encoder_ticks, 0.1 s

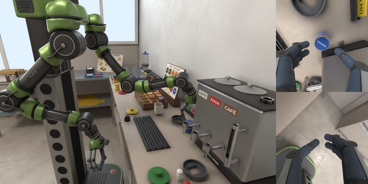R joints -4 -56 130 -3 -49 115, 175 -304 740, 14 -61 -78, -50 -72 48, 12, tips 0 -15 146, 12 14 147, -12 14 147. L joints -26 37 71 -12 -71 -162, 685 -49 894, 0 0 -100, 99 -14 0, 62, tips 0 40 145, 12 -38 147, -12 -39 147. Torso joints 577. Base. Camera 383 -919 1358, -2 94 -34, 100 2 0
1999,1409,3530,2018,1491,3352,12,0,-15,146,12,14,147,-12,14,147,1753,2472,2861,1911,1245,202,62,0,40,145,12,-38,147,-12,-39,147,577,0,0,2048

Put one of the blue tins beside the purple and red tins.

1999,1409,3530,2018,1491,3352,12,0,-15,145,12,13,147,-12,14,147,1753,2470,2859,1911,1250,203,62,0,39,145,12,-38,147,-12,-39,147,577,0,0,2048
